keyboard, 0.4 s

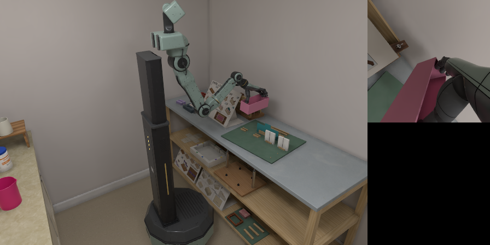R 497 848 1896, 23 94 -26, 85 -6 52, 115, tips 21 -31 135, 27 154 127, 6 154 129, -16 155 123. Base. Camera 1080, -2 47 88, 100 5 0

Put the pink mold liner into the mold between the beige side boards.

> d10 r9 w78 k1 q23 l1
